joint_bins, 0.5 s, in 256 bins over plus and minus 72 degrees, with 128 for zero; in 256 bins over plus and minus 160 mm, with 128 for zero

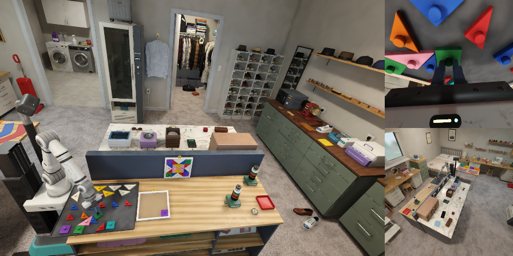R joints 35 11 132 -15 16 26, 416 -272 35, 26 -27 -93, 74 68 1, 14. Torso joints 359. Base. Camera 801 -1061 1255, 20 83 -53, 98 -16 13

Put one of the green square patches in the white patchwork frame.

127 123 123 137 138 116 0 128 128 128 128
